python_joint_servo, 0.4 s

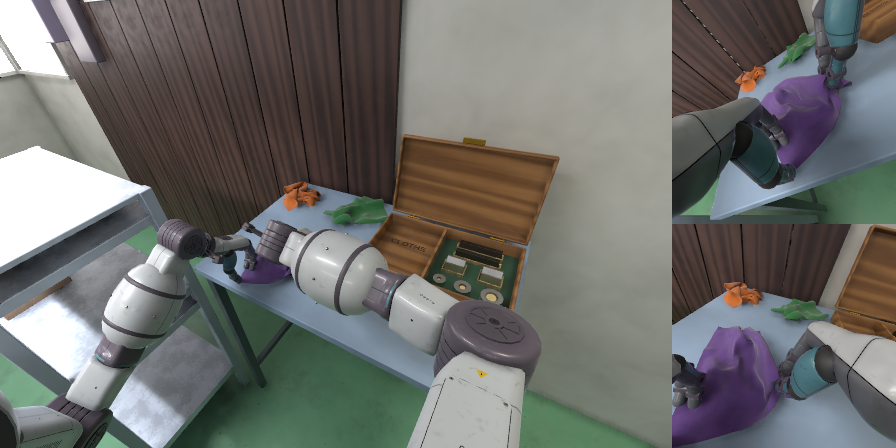R joints 96 7 -91 90 -146 72 -77, 724 288 905, 3 34 -94, 100 -9 0, 0, tips 21 47 154, 30 63 155, 6 60 153. L joints 29 28 12 117 27 -87 8, 637 429 871, 1 -1 -100, -99 -11 -1, 36, tips 21 -30 153, 30 -86 155, 6 -86 155. Torso joints 476. Base. Camera 239 -205 1554, 65 45 -61, 52 -85 -8
right.servo_j([1.682, 0.115, -1.585, 1.569, -2.544, 1.248, -1.338])
right.gripper.move(0.000)
right.move_thumb(0.021, 0.047, 0.154)
right.move_index(0.030, 0.063, 0.155)
right.move_middle(0.006, 0.060, 0.153)
left.servo_j([0.505, 0.483, 0.215, 2.041, 0.464, -1.527, 0.134])
left.gripper.move(0.036)
left.move_thumb(0.021, -0.030, 0.153)
left.move_index(0.030, -0.086, 0.155)
left.move_middle(0.006, -0.086, 0.155)
torso.move(0.476)
base.move(0.000, 0.000, 0.000)

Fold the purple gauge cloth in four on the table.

right.servo_j([1.682, 0.115, -1.585, 1.569, -2.545, 1.248, -1.337])
right.move_thumb(0.025, 0.085, 0.137)
right.move_index(0.028, 0.037, 0.143)
right.move_middle(0.007, 0.052, 0.149)
left.servo_j([0.503, 0.482, 0.214, 2.039, 0.463, -1.524, 0.133])
left.gripper.move(0.025)
left.move_thumb(0.021, -0.036, 0.153)
left.move_index(0.030, -0.081, 0.155)
left.move_middle(0.006, -0.081, 0.155)
